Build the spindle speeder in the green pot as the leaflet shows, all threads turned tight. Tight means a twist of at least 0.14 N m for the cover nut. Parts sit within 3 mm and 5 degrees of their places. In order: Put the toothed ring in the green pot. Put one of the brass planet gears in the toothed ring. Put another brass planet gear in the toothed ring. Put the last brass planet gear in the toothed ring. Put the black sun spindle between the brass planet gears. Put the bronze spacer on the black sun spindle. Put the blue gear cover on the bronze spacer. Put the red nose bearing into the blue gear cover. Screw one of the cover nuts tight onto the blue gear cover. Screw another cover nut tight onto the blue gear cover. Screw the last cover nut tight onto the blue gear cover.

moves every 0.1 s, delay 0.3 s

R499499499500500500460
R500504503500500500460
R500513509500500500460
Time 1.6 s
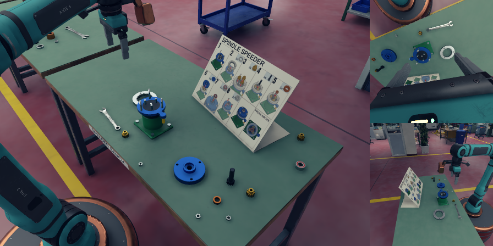C542 R445615471500600500442500581110

R502527519500501500460
R503541530500501500465
R504552539500502500500
R505561545500502500500
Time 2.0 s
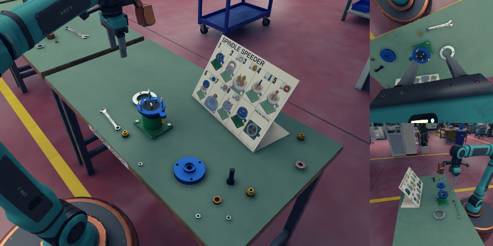C542 R445619473500600500442500581049

R505564548500503500500
R505566549
R504566549501503500500
R505567549501503500500
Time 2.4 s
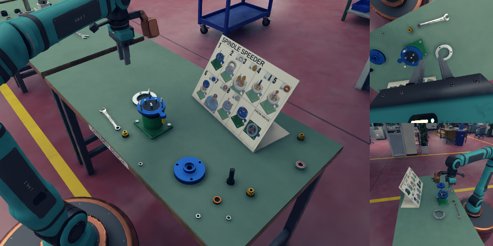C542 R447640489500600499444500583035

R505567548501503500500
R505567547
R505563543501502500500
R504557535501502500500
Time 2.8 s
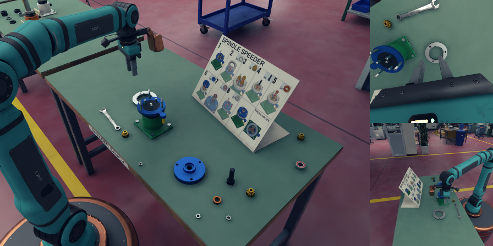C542 R448660503500600499447500585035

R502547525
R501535514
R500522506
R500511501
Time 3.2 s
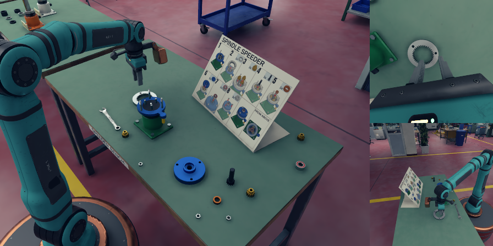C542 R450681517500600500448500586035

R500504499
hold
hold
hold
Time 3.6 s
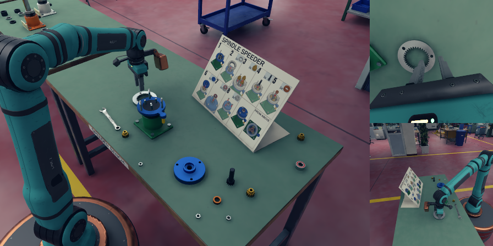C542 R450686518500600500448500586035

hold
hold
R500497499
R500497498
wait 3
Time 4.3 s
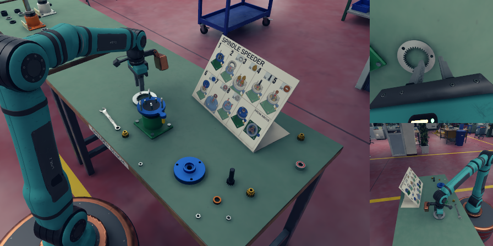C542 R450685518500600500448500586035

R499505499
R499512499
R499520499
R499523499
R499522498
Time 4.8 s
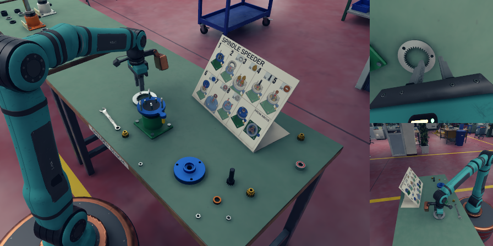C542 R450686518500600500448500586035

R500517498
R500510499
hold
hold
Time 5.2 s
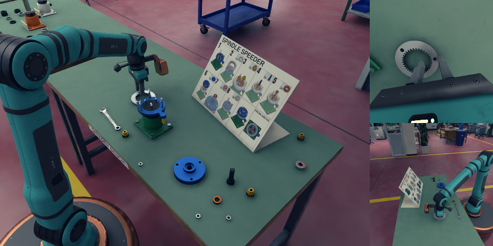C542 R450693518500600501448499586035

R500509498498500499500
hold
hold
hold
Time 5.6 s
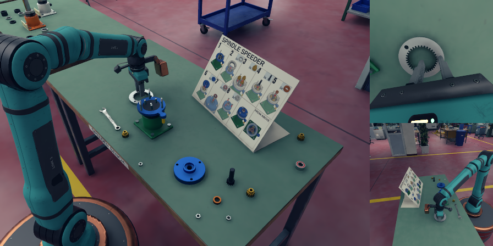C542 R450693518499600502448498586035

R499501499
R497495501498501499500
R491498507498502499500
R485504512
R487511511
R491516506
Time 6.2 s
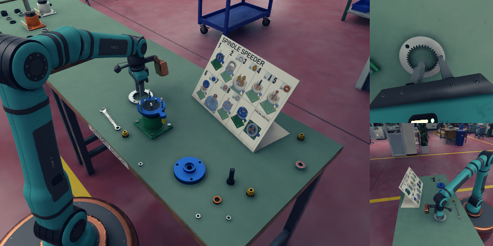C542 R449693519500600500449500586035

R497517502499501500500
R499517499
hold
hold
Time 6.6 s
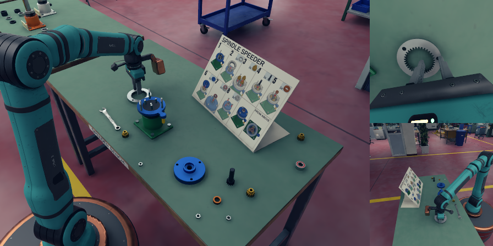C542 R446693522500600501450499587034

R499509499
R498503500
R493506505
R489512509
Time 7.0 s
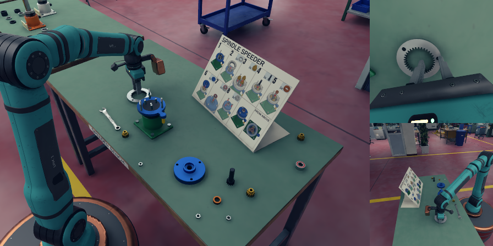C542 R446693522499600501451498587035

R489518508
R493523504
R497524500498500499500
R499524499
